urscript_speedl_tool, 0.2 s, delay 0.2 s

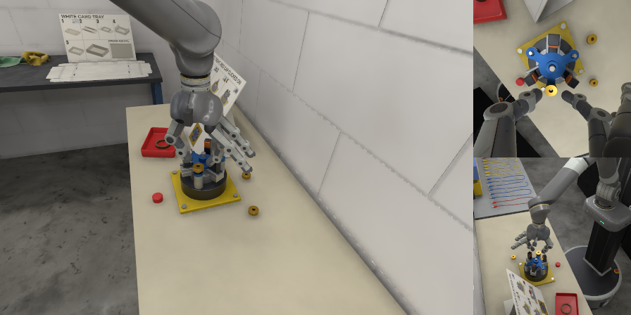R -68 376 500, 1 100 0, 99 -1 -16, 36, tips 0 -31 176, 30 123 158, 0 28 178, -30 123 158. Camera 523, 4 60 80, 100 -7 0

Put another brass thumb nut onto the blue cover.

speedl(in_tool([0.118, 0.096, -0.012, -0.01, 0.00, 0.64]), a=5)
rq_move(193)
set_thumb([0.000, -0.007, 0.000])
set_index([0.000, 0.000, 0.000])
set_middle([0.000, 0.000, 0.000])
set_ring([0.000, 0.000, 0.000])
